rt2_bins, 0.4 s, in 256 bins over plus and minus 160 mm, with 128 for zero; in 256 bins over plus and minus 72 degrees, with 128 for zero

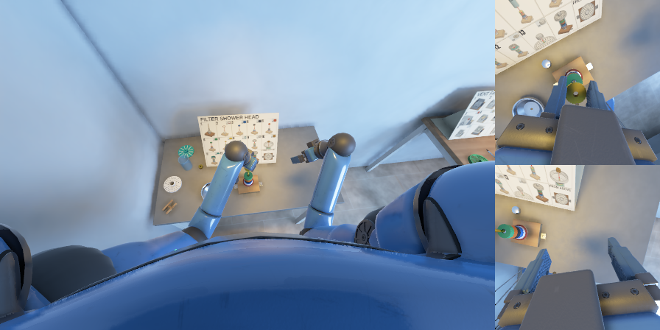R 457 -299 275, 41 15 -90, 34 -94 0, 94. L 465 -61 229, 27 -24 -93, -65 -76 0, 34. Base. Camera 95 -7 905, 48 -6 -88, -12 -99 0

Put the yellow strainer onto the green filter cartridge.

0 128 128 128 128 128 128 0 129 129 102 128 127 127 185 128 128 128
